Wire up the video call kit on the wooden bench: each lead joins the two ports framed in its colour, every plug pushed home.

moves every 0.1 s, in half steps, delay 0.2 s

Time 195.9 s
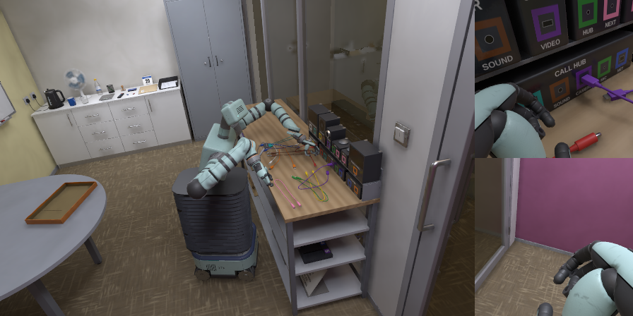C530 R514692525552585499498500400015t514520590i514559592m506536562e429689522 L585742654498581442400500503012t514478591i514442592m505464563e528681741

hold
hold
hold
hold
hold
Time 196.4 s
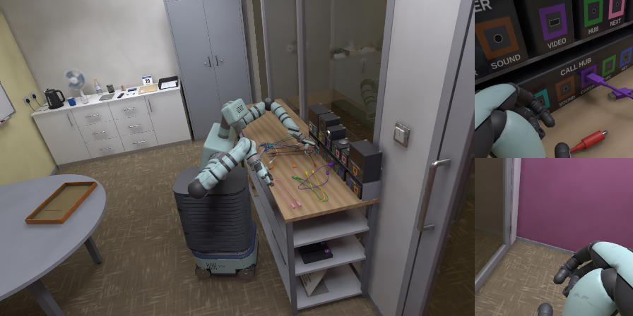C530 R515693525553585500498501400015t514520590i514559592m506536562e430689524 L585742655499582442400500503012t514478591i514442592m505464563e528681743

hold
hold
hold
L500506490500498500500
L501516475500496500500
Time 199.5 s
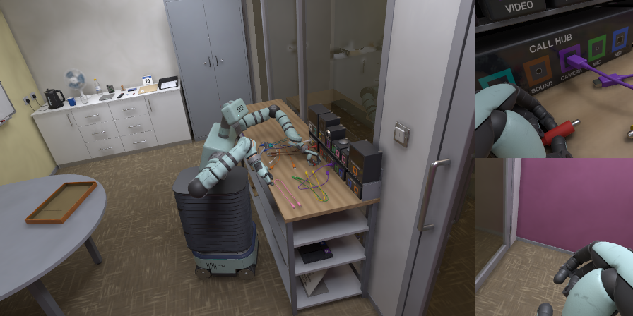C530 R515693525553585500499501400015t514520590i514559592m506536562e430689524 L587754644501581442400500498000t515471589i516454590m505464559e535691733

Lt501491496i502509495
Lm500500498
Lm500500498
hold
hold
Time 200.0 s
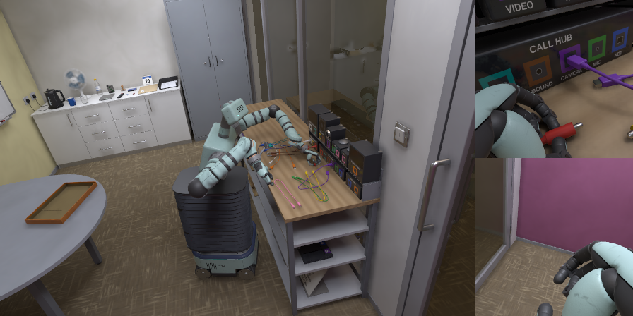C530 R515693525553585500499501400015t514520590i514559592m506536562e430689524 L587754644502581442400500498001t514472590i518453591m505464555e535691733

L496490503t502490495m500499499
L496480503
L498466509
L497456515
L497450519
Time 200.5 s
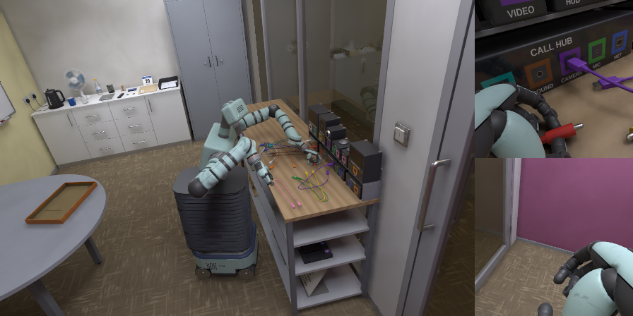C530 R515693525553585500499501400015t514520590i514559592m506536562e430689524 L586752644502581442400500498001t514472590i518453591m505463553e535690733

L497454517
L498470511
hold
L498496502
hold
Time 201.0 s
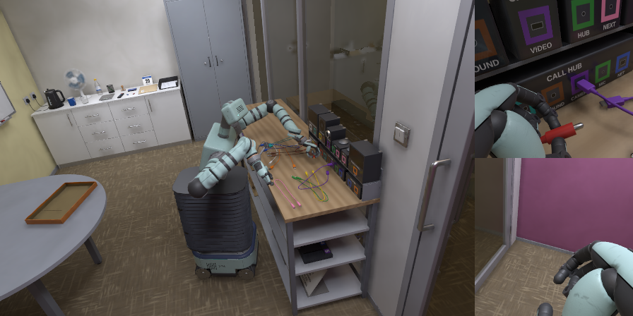C530 R515693525553585500498501400015t514520590i514559592m506536562e430689524 L586742648502581442400500498001t514472590i518453591m505463553e532683737

hold
Lt503490495i499510494
L498498502500492500500e502498491
L498498502498476498500e506502487
L497498505495460497500
L496500509497450496500
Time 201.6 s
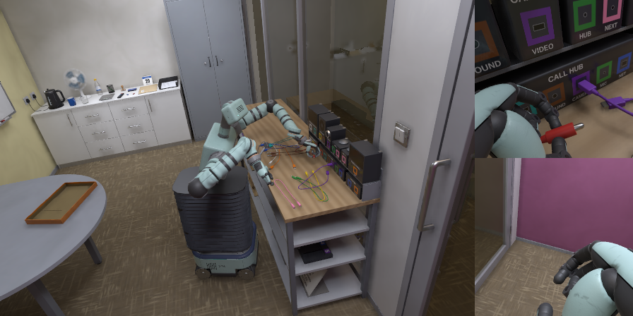C530 R515693525553585500499501400015t514520590i514559592m506536562e429689524 L586742648503581442400500495001t514472590i519454591m505463553e532682737

L495498515499444496500t504487494i499512492
L496500521500442500500t504485492i499514490
L497502525502442502500t505483490i501516489
L497504525505442503500t504481488i504517488
L497502525503440504500t503479487i504518487e506484434
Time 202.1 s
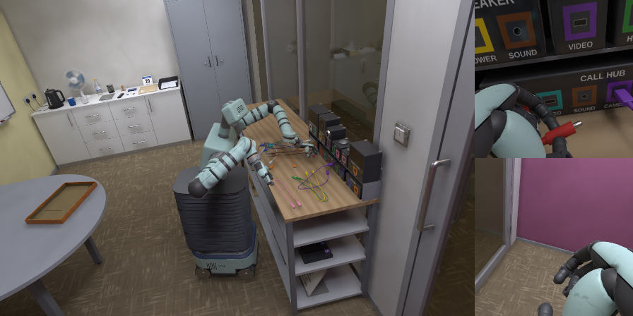C530 R515693525553585500498501400015t514520590i514559592m506536562e430689524 L587742651531580448413501451001t516472590i516454591m505463553e534681729

L495502527503440504500t502478487i505519486e499472429
L495502527503440504500e497478431
L497502527503440504500t501480487i505519485e500496437
L497504527501442504500e504512446
L499502525500442502500
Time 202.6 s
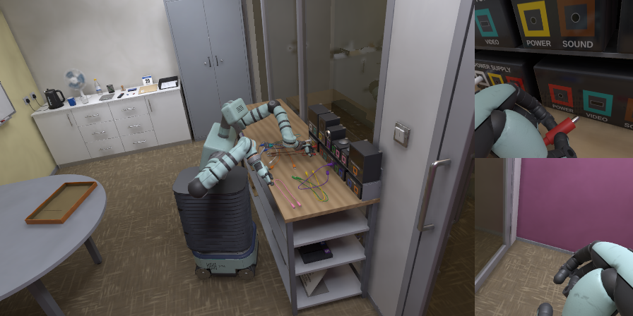C530 R515693525553585500498501400015t514520590i514559592m506536562e429688524 L587744659551582473453500412000t519470589i515453592m505463553e534675713

L498502523501442504500
L497500519501442504500t500482489i505518486
L505502515500450502500t499484491i504517488m500499499
L520506510500462500500t500482489i505518486
L526510509500478500500t500480487i505520483
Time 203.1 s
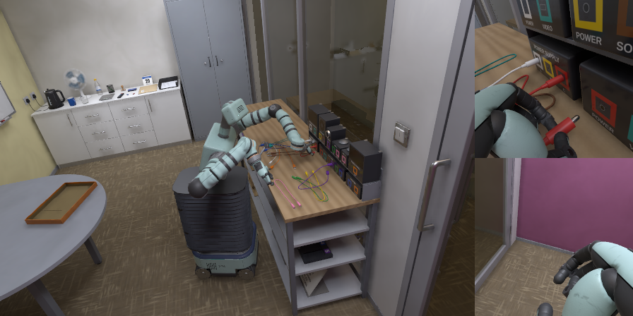C530 R515693525553585500498501400015t514520590i514559592m506536562e430689524 L587745666555584504507500400000t519470589i515453592m505463553e535678699

L524508508500492500500
L515502505t500482489i505519485
Lt499486492i504516489
L498498502t498490495i502512492m500500499
Lt498492496i502510493
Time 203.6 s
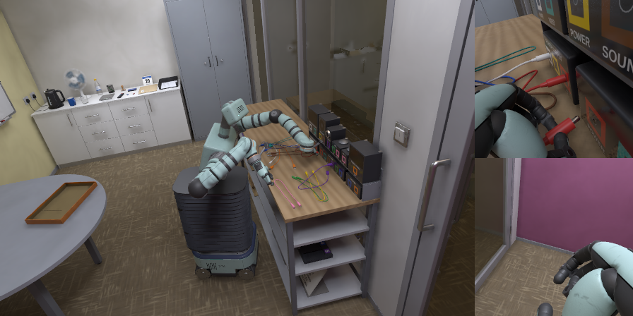C530 R515693525553585500499501400015t514520590i514559592m506536562e430689524 L593748668553584514526500403000t518470589i515453592m505462552e535684693

hold
Lm500500501
hold
hold
L504494499497510507500
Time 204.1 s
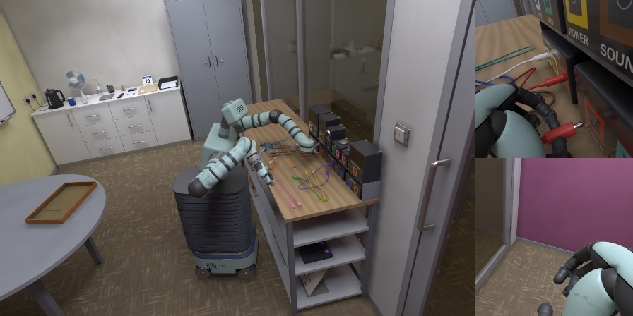C530 R515693525553585500499501400015t514520590i514559592m506536562e430689524 L593748668553584514526500403002t515472590i518454591m505462551e535684693

L512494498496518511500
L510496500498514509500
L507496503
L507496503
L507498503
